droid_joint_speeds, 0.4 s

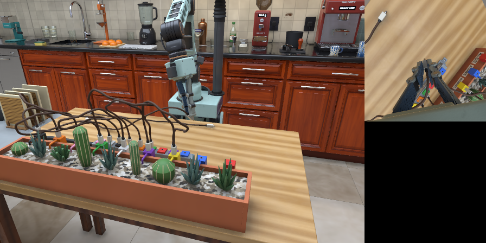R joints -5 15 3 93 14 60 38, 545 138 139, 19 26 -95, 55 77 32, 12. Torso joints 184. Base. Camera 1403 370 508, -87 -26 -42, -28 96 -2

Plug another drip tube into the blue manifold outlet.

[-0.29, 0.02, 0.00, 0.07, -0.70, -0.51, -0.11, 1.00, 0.000, 0.000, 0.000, 0.000]
